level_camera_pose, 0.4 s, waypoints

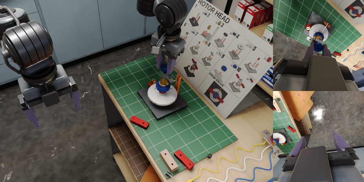R -199 492 365, 0 100 0, -88 0 -48, 94. L 94 577 615, 0 100 0, 78 0 -63, 31. Base. Camera 1619, 0 75 66, 100 0 0
R450623341500600500412500452094 L524644404500600500578500437031 B500500500

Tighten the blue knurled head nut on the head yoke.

L524644404500600500502500400021
